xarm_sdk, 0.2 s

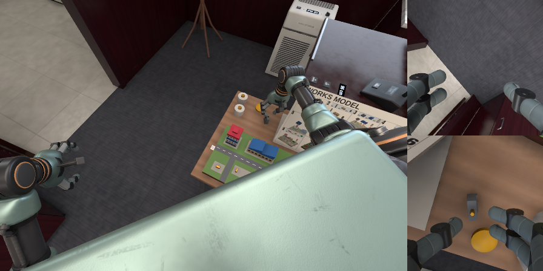R 466 -521 89, 0 1 -100, 41 91 1, 29, tips 0 -23 144, 12 23 146, -12 24 146. L 427 265 305, 46 0 -89, -88 16 -45, 66, tips 0 42 145, 12 -41 147, -12 -41 147. Base. Camera 112 -26 830, 43 -18 -89, -38 -92 0
right.set_servo_cartesian([465.7, -520.7, 89.0, 179.5, -0.1, 155.5])
right.set_gripper_position(197)
right.move_thumb(0.0, -22.9, 144.3)
right.move_index(11.5, 23.1, 146.2)
right.move_middle(-11.5, 23.6, 145.9)
left.set_servo_cartesian([426.5, 264.5, 305.2, -153.2, 4.4, -98.2])
left.set_gripper_position(442)
left.move_thumb(0.0, 41.9, 145.2)
left.move_index(11.5, -40.8, 146.6)
left.move_middle(-11.5, -40.8, 146.6)
base.move(0.0, 0.0, 0.0)

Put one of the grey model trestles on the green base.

right.set_servo_cartesian([465.1, -523.9, 83.9, 179.6, -0.1, 155.6])
right.set_gripper_position(165)
right.move_thumb(0.0, -21.8, 144.4)
right.move_index(11.5, 21.9, 145.7)
right.move_middle(-11.5, 22.4, 145.4)
left.set_servo_cartesian([426.6, 265.1, 305.0, -153.2, 4.4, -98.2])
left.set_gripper_position(448)
left.move_thumb(0.0, 42.6, 145.2)
left.move_index(11.5, -41.6, 146.6)
left.move_middle(-11.5, -40.3, 146.5)
base.move(0.0, 0.1, 0.0)
